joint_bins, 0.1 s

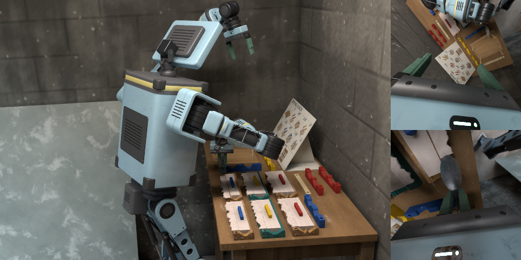R joints 72 27 -89 129 57 -93 48, 273 -55 62, 6 8 -99, -79 61 0, 15. L joints 142 -1 -74 61 118 -103 83, 383 -82 589, 14 -25 -96, -13 96 -26, 110. Torso joints 500. Base. Camera -819 -1577 877, 50 81 -32, 84 -54 -5

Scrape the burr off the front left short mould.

126 131 127 131 119 133 129 0 128 128 128 128 128 128 128 255 128 128 128 128
